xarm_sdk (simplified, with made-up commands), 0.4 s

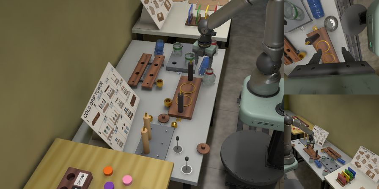R 360 -5 190, 1 1 -100, -96 28 0, 67. Camera 178 1348 1217, 28 -69 -67, -95 -30 -8
arm.set_servo_cartesian([359.7, -5.0, 189.9, -179.8, 0.4, -106.5])
arm.set_gripper_position(516)

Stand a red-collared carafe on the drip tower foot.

arm.set_servo_cartesian([335.1, -75.2, 148.3, -179.7, 0.2, -92.5])
